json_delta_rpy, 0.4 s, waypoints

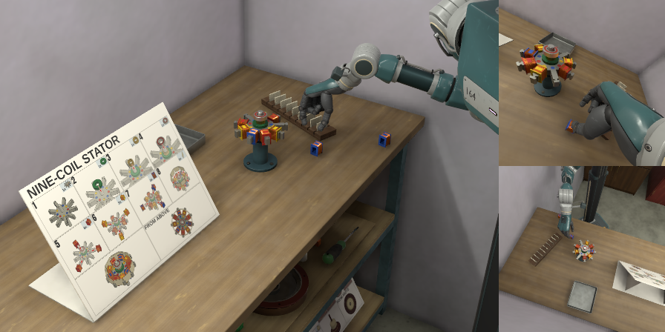R 244 -478 892, 21 15 -97, 57 -82 0, 21, tips 15 22 124, 15 72 126, 7 44 74, -10 40 66, -21 39 60. Base. Camera 895 1049 1858, -25 -80 -55, -95 30 -1

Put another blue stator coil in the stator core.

{"arm": {"position": {"x": -20.6, "y": 4.6, "z": -33.5}, "rotation": {"roll": 1.4, "pitch": -1.6, "yaw": -1.1}, "thumb": {"thumb_x": -0.1, "thumb_y": -0.6, "thumb_z": 0.0}, "index": {"index_x": -0.4, "index_y": 0.0, "index_z": 0.0}, "middle": {"middle_x": 0.0, "middle_y": 0.2, "middle_z": -0.6}, "ring": {"ring_x": -0.1, "ring_y": 0.5, "ring_z": -0.5}, "little": {"little_x": 0.2, "little_y": 0.0, "little_z": 0.1}}}
